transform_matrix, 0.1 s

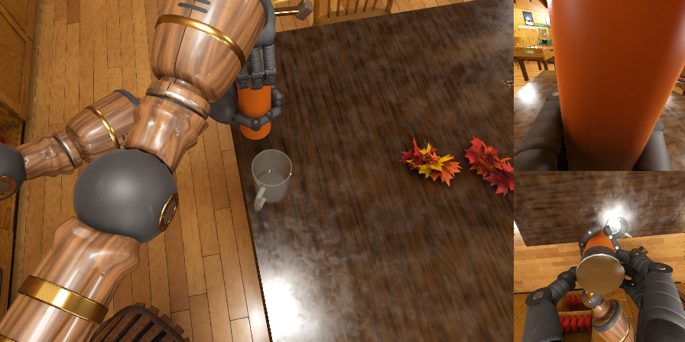R 742 -62 1175, 0 0 -100, -72 -70 0, 59, tips 0 -37 145, 23 32 147, 0 39 146, -23 30 146. L 769 -99 1045, 54 -84 -3, -84 -54 0, 5, tips 0 17 140, 23 -5 142, 0 -6 143, -23 -6 142. Camera 389 -329 1701, 32 25 -91, 56 -83 -2
right matrix: 0.699 -0.715 -0.001 0.742 -0.715 -0.699 0.001 -0.062 -0.002 0.000 -1.000 1.175; gripper: 0.059; thumb: 0.000 -0.037 0.145; index: 0.023 0.032 0.147; middle: 0.000 0.039 0.146; ring: -0.023 0.030 0.146
left matrix: 0.015 -0.844 0.536 0.769 -0.027 -0.536 -0.844 -0.099 1.000 -0.002 -0.031 1.045; gripper: 0.005; thumb: 0.000 0.017 0.140; index: 0.023 -0.005 0.142; middle: 0.000 -0.006 0.143; ring: -0.023 -0.006 0.142

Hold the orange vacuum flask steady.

right matrix: 0.703 -0.711 -0.001 0.741 -0.711 -0.703 0.000 -0.062 -0.001 0.001 -1.000 1.177; gripper: 0.044; thumb: 0.000 -0.005 0.135; index: 0.023 0.014 0.142; middle: 0.000 0.020 0.143; ring: -0.023 0.011 0.141
left matrix: 0.014 -0.847 0.531 0.768 -0.025 -0.531 -0.847 -0.098 1.000 -0.001 -0.029 1.046; gripper: 0.000; thumb: 0.000 0.000 0.134; index: 0.023 0.001 0.141; middle: 0.000 0.001 0.140; ring: -0.023 0.002 0.140
